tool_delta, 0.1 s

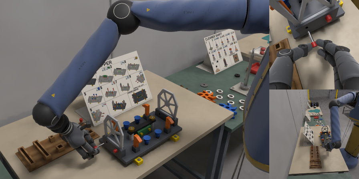R -169 855 962, 46 82 34, 25 24 -94, 10, tips 0 -15 176, 15 13 179, -15 20 178. Base. Camera 919, 1 50 86, 100 -1 0

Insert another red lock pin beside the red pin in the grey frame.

R502498502500500500490t500509496i500486494m500500500 B500500500
